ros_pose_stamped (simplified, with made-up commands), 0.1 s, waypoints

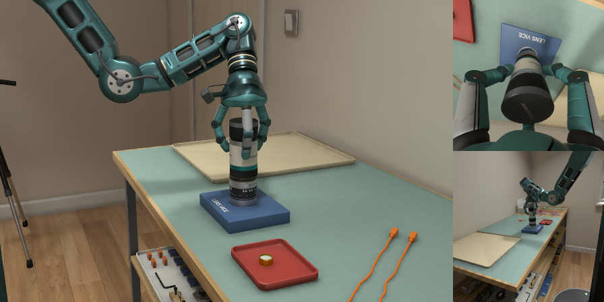R 374 -322 151, 1 1 -100, 61 79 1, 55, tips 0 -37 152, 30 17 152, -31 18 152. Base. Camera -373 -1033 447, 67 68 -28, 71 -70 0
pose: {position: {x: 0.3736, y: -0.3222, z: 0.1510}, orientation: {x: 0.322, y: 0.947, z: 0.006, w: 0.003}}
gripper: {position: 0.0549}
thumb: {thumb_x: 0.0000, thumb_y: -0.0368, thumb_z: 0.1523}
index: {index_x: 0.0301, index_y: 0.0174, index_z: 0.1520}
middle: {middle_x: -0.0309, middle_y: 0.0179, middle_z: 0.1521}
base: {forward: 0.0000, left: 0.0000, turn_left: 0.000}

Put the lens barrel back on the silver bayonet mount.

pose: {position: {x: 0.3728, y: -0.3201, z: 0.1649}, orientation: {x: 0.272, y: 0.962, z: 0.024, w: 0.018}}
gripper: {position: 0.0569}
thumb: {thumb_x: 0.0000, thumb_y: -0.0378, thumb_z: 0.1513}
index: {index_x: 0.0321, index_y: 0.0184, index_z: 0.1510}
middle: {middle_x: -0.0320, middle_y: 0.0179, middle_z: 0.1511}
base: {forward: -0.0001, left: 0.0000, turn_left: 0.000}
